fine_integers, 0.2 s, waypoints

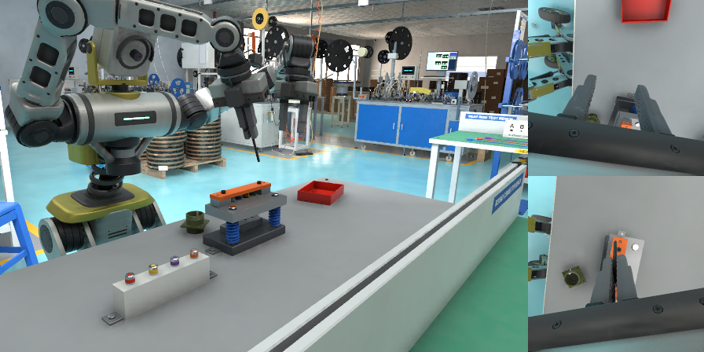R 444 72 1029, 1 35 -94, 91 38 15, 5. L 382 300 1017, 0 -12 -99, 100 0 0, 50. Base. Camera 1033 -564 1143, -63 74 -24, 75 66 2
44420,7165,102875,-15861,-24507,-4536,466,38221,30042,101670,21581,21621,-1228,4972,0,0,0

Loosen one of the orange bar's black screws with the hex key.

44964,2872,102230,-21544,-20893,-2096,0,37487,30884,102178,22154,22193,-44,4972,5,0,0
